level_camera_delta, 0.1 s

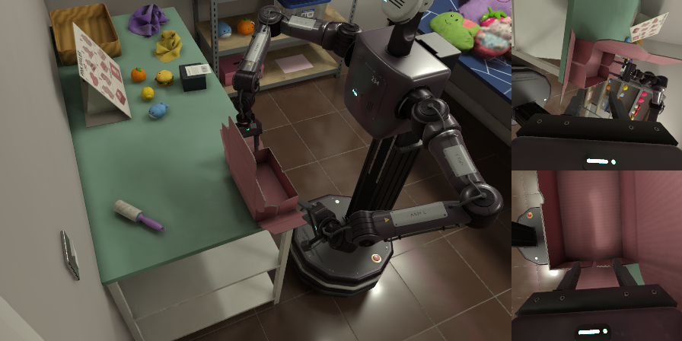R 17 1143 1113, 9 96 -26, -92 -2 -40, 61. L 198 1047 764, -39 47 79, -35 -87 35, 46. Base. Camera 2015, 3 75 66, 100 -4 0

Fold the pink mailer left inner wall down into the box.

R503516502502500498503 L509551471480482520500 B500500500
